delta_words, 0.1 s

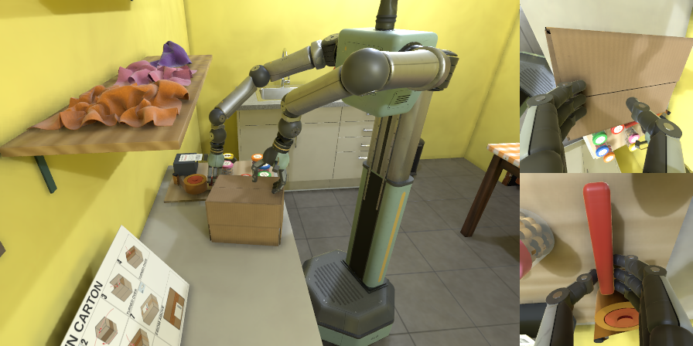R -228 738 1220, -15 99 -2, 8 0 -100, 17, tips 0 -18 145, 23 16 147, 0 16 147, -23 16 147. L 15 562 905, -34 94 5, -93 -34 15, 60, tips 0 39 145, 23 -38 146, 0 -38 146, -23 -38 146. Base. Camera 786, 0 50 87, 100 1 0

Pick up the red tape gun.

R near 1 close 16t500532482i500483493m500484493r500483493 L down 6 near 2 tipaway 0 open 4t500500501i500496501m500497501r500498501 B500500500
